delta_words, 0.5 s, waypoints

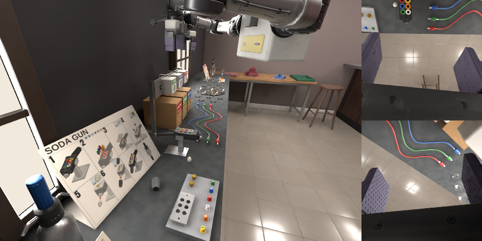R 49 39 1239, -4 100 -4, -57 1 82, 94. L -25 21 821, -1 100 5, 40 -4 92, 94. Base. Camera 549, 0 42 91, 100 -1 0

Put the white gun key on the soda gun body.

R right 0 L right 10 down 73 away 11 tipaway 28 cw 6 tipright 11 B500500500
